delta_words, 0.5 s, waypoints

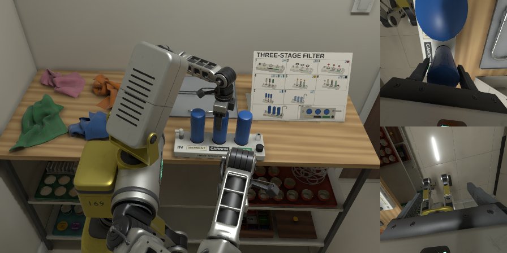R 121 825 530, 0 100 0, -1 0 -100, 110. L 132 952 1028, 0 100 0, 29 0 96, 66. Base. Camera 1938, 1 69 72, 100 -1 0

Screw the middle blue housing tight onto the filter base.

L right 0 ccw 51 B500500500
